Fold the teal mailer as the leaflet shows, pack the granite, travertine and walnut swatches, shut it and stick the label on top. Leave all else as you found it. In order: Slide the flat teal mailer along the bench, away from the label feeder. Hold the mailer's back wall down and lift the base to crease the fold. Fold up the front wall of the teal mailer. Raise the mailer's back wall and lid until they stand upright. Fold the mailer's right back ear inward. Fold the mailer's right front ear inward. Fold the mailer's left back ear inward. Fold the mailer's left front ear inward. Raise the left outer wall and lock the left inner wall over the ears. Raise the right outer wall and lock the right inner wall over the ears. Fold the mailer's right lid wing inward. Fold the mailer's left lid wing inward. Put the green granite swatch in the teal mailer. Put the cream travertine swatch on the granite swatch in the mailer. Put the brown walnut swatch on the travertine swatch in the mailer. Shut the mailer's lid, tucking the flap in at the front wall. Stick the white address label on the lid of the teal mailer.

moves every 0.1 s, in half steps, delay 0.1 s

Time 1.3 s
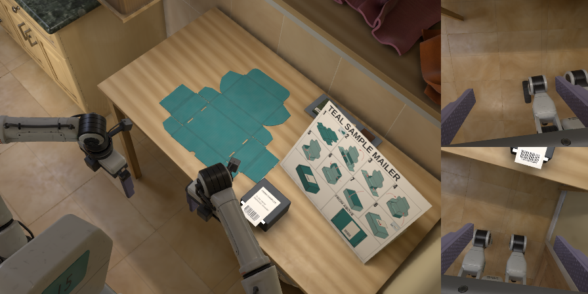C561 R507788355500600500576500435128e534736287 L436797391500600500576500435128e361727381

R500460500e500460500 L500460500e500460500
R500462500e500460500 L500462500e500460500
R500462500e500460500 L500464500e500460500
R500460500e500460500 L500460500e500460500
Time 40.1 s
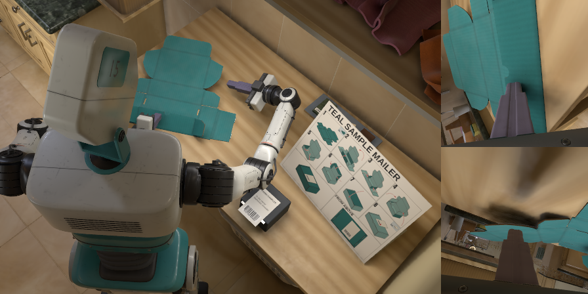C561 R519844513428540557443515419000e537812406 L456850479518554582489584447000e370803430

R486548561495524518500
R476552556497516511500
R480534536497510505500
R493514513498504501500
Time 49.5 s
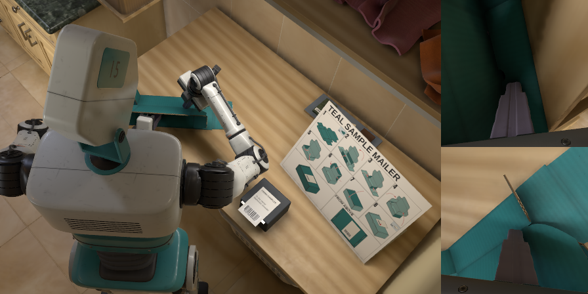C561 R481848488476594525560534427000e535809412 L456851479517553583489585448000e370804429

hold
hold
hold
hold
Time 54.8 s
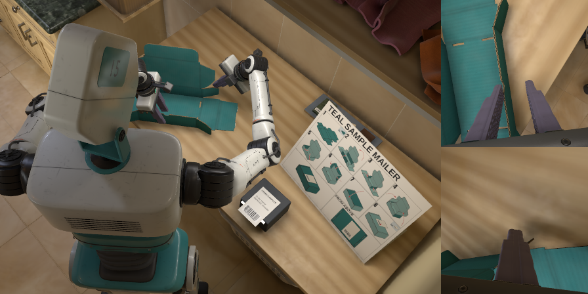C561 R507847512453582532563557447000e543801415 L464836470522597503486507401036e380791441

L519544526489500497500
L507566510
L501570502
L498562501
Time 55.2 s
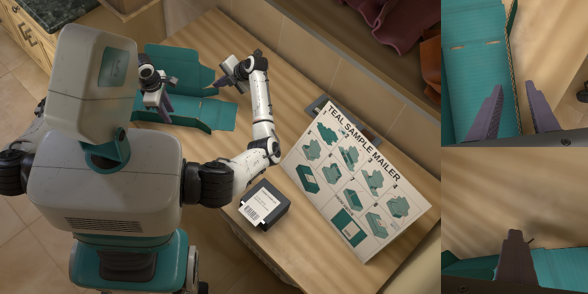C561 R507847512453582532563557447000e543801415 L467846474524597496486499401036e387791441

L498546501
L498530501
L500514500
hold
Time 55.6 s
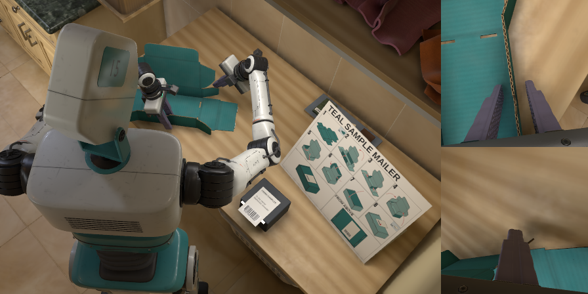C561 R507847512453582532563557447000e543801415 L467855475524597496486500401036e387795438

hold
L500500500
hold
hold
L500498500
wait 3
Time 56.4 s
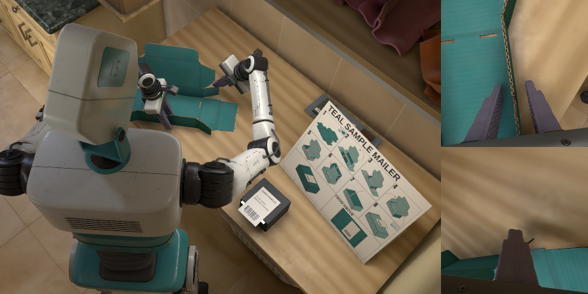C561 R507847512453582532563557447000e543801415 L467855475524597497486500401036e387795438

L500500500500500500464
hold
hold
hold
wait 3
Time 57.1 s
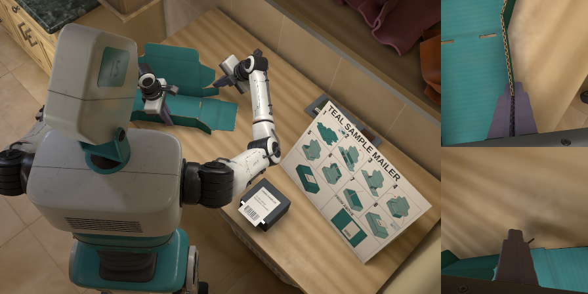C561 R507847512453582532563557447000e543801415 L467855475524597497486500401002e387795438

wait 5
R498500492 L498500494
R498500480500502500500 L495500483500502500500
R497500470500504500500 L492500473500504500500
R497500465500504500500 L491500471500504500500
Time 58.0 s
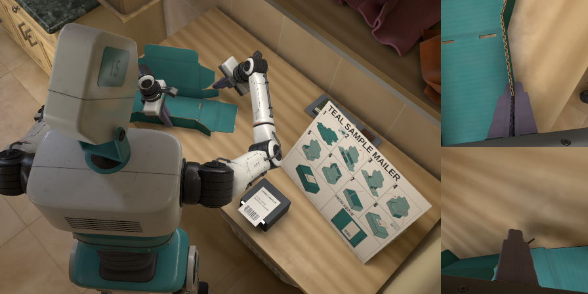C561 R507847508453582533562557446000e545803411 L466855471524597496485500401002e385796437

R496500474499504503500 L493500479
L497500490
R499502498500500500500
hold
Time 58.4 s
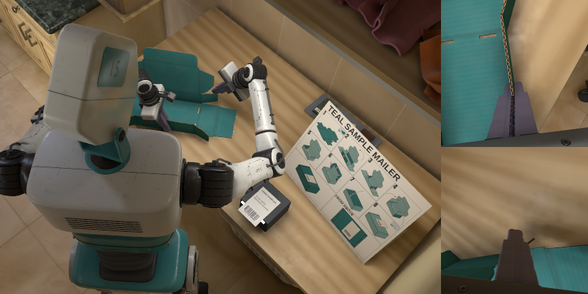C561 R507847504453582534561557445000e546805408 L465855469524597496484500401002e383797437

hold
R510494499510490493500 L500510500
R523486499520480485500 L499518498
R527484500524476482500 L499518498
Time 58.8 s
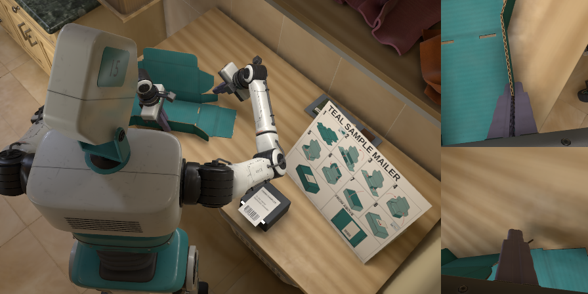C561 R508846504455582536566558452000e547805407 L465855469524597496484500401002e383797437

R527486500524476482500e528490481
R525486500524476482500
R521488502522476485500
R506508513517482488500
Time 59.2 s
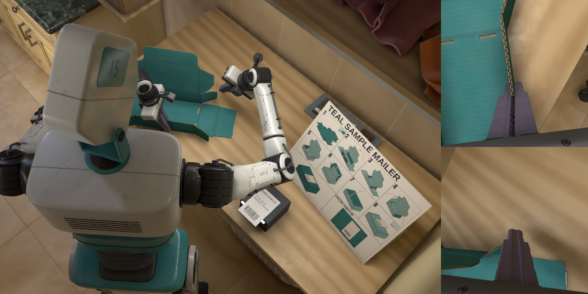C561 R514842504459580543580555475000e553803403 L465855469524597497484501401002e383797437

R489532524512488492500
R471550522505494496500
R464552505
R474536464496498499500
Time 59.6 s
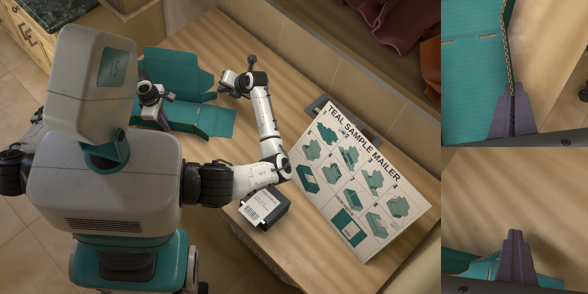C561 R510850507459579546584552486000e550806403 L465855469524597497484501401002e383797437

R480516424492496501500
R468514412490494501500
R458506427
R460500448496498499500
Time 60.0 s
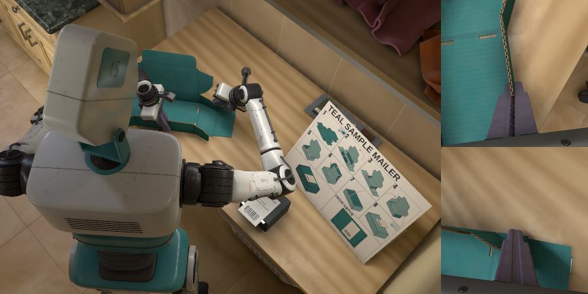C561 R506852494459581542585551486000e553808395 L465855468524597496484500401002e383798436

R447504458495498497500
R441508479499500496500
R439512492499500496500
R444510507
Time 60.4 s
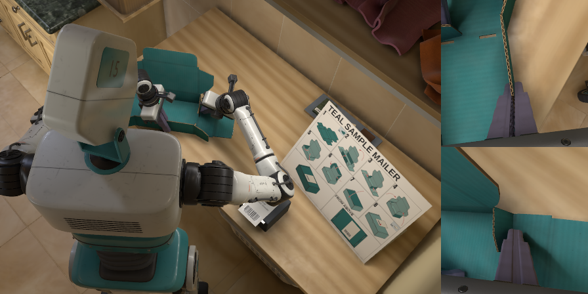C561 R494853486461582542586549485000e552810391 L465855468524597496484500401002e383797437

R452504519499500498500
R464504524
R476502524
R486502523
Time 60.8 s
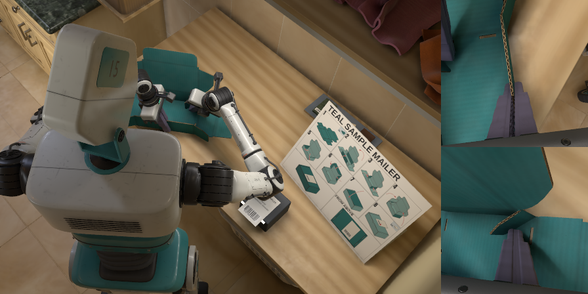C561 R485854490462583541587547485000e544813398 L465855468524597496484500401002e383797437

R490500522
R496500514
R501494502
R509466476
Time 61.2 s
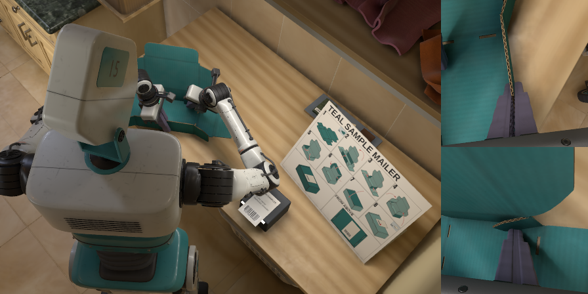C561 R483853493462583541587547485000e543813400 L465855468524597496484500401002e383797437

R518436452499500498500
R531430433494498494500
R542444422490496488500
R544466413488496489500
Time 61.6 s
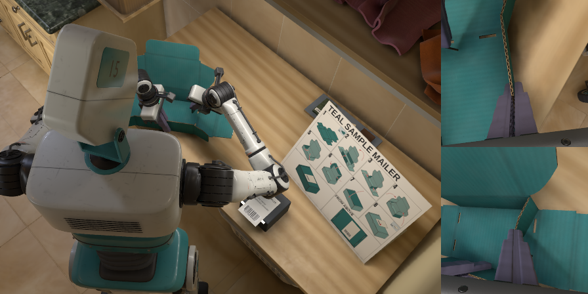C561 R490839480465586538589543485000e552809395 L465855468524597496484500401002e383797437

R539484406489496491500
R529500399492496494500
R519512400
R506526420
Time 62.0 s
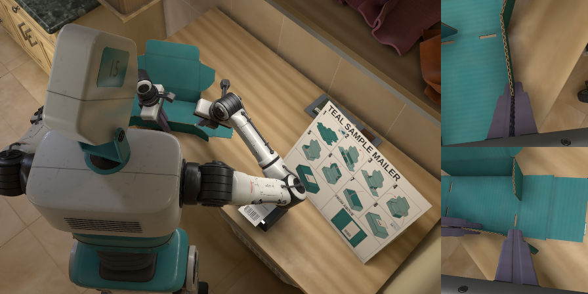C561 R496838458469589534591538485000e562805382 L465855468524597496484500401002e383798437

R498542448
R487558485
R485566517
R506546540
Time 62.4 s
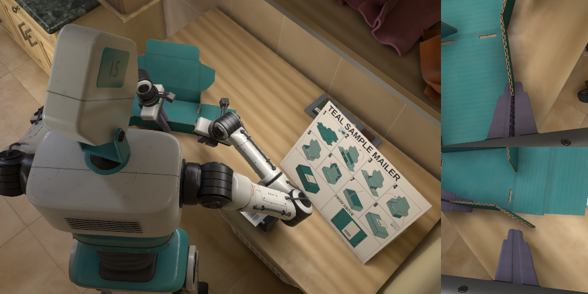C561 R494849454468589533591538485000e561807375 L465855468524597496484500401002e383798437

R533516550
R535502550
R521500546
R502502547
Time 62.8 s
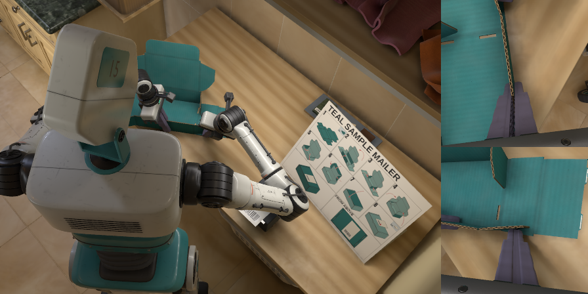C561 R499851462468589533591538485000e561807378 L465855468524597496484500401002e383797437

R490502549
R477502547
R467504542
R462508531
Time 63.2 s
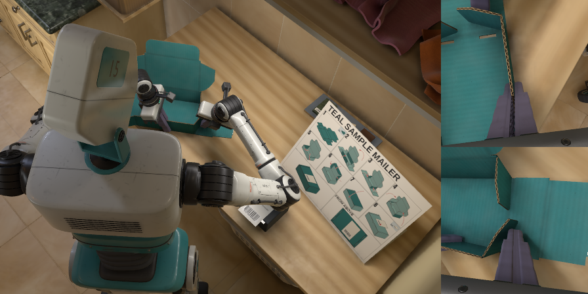C561 R495852473468589533591538485000e554809389 L465855468524597496484500401002e383797437

R460510521
R454506513
R450498507
R456494501
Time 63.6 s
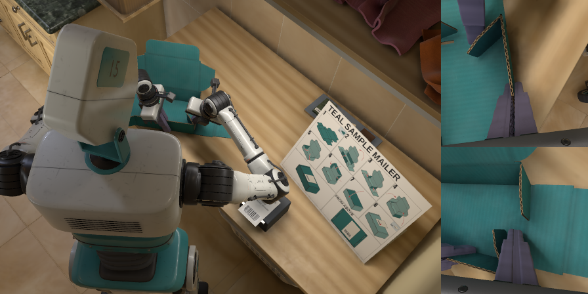C561 R486852476469589533591538485000e549812393 L465855468524597496484500401002e383797437

R465496496
R477498495
R486498494
R492500496
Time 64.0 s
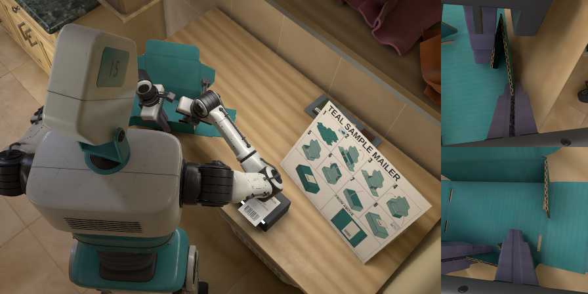C561 R480851475469589533591538485000e545813396 L465855468524597496484500401002e383797437

R501498502
R527476519
R554450531
R562438518 L500510500
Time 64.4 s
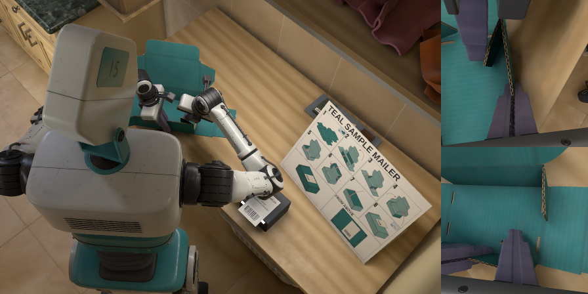C561 R485845478468589533591538485000e547811398 L465855468524597496484500401002e383797437

R556440499 L500502500
R536464493 L500500500
R511488496
hold
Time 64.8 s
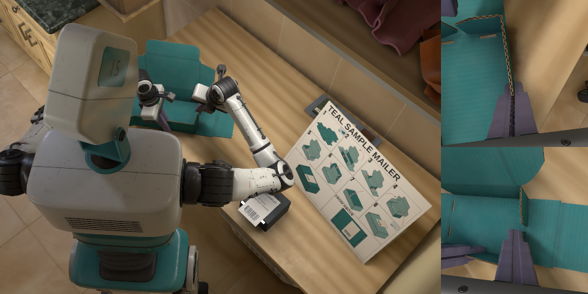C561 R493837478468589533591538485000e552807398 L465855468524597496484500401002e383798437

hold
hold
hold
R501498497501490496540 L500500500500500500519
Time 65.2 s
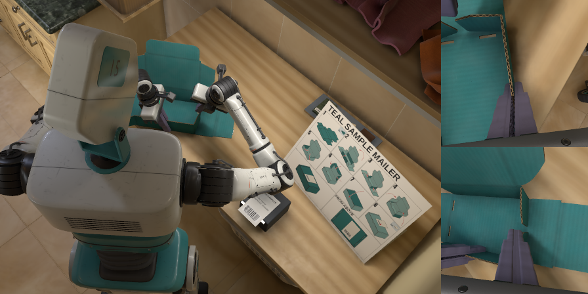C561 R492837478468589533591538485000e552807398 L465855468524597496484500401002e383797437

R502494493502480493540
R502490493502474493540
R501490491500474494540 L500494500
R501492491499474492540 L500464500
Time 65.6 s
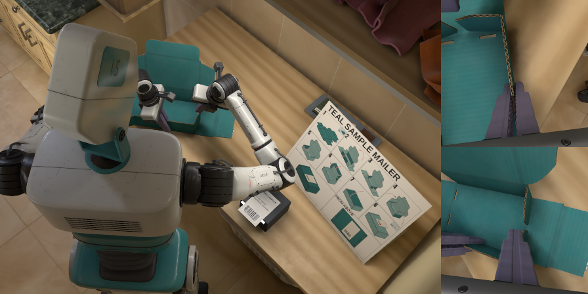C561 R493835476468590529594534499008e553805399 L465855468524597496484500401016e383797437

R501492491501474491540 L498432501
R500492494502474493524 L496420501500498500500
R500492494500474494500 L492428501497494499500
R501492491500474494500 L475454508494484495500
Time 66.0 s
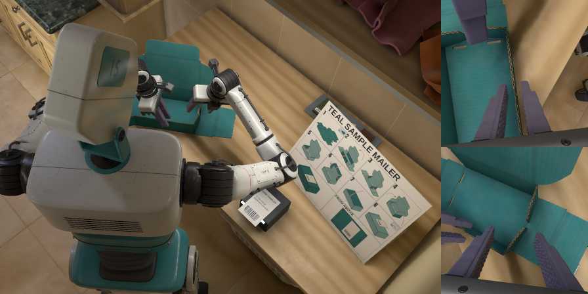C561 R493833474468592523594528520063e554802403 L464839468525597496486500401021e382792440

R502492493502474493500 L459480515493472492500
R494496495502474493500 L450492516491466490500e443508486
R487500500502474493500 L451494518490466488500
R484504501504474492500 L452496519490466488500
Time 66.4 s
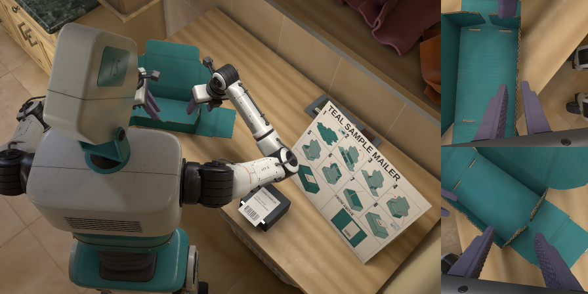C561 R492832473468593518589523539063e554799406 L455836472532595497509494401021e371794437

R482504504504476492500 L451496518491466490500
R482504504504476492500 L451494518493466490500
R482502504504474492500 L452494519493466490500
R482504504504474492500 L454494521491466490500
